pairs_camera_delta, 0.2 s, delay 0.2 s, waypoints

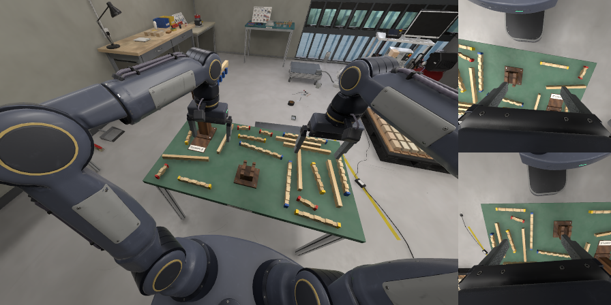R 271 -3 470, 0 65 76, -98 -15 13, 110. L -62 -59 532, 0 65 76, -98 -15 13, 110. Base. Camera 772, 0 -65 -76

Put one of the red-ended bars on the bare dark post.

R: position x=+0 y=+0 z=+0 | L: position x=+0 y=+0 z=+0 | base forward=+70 left=-64 turn_left=+13.8
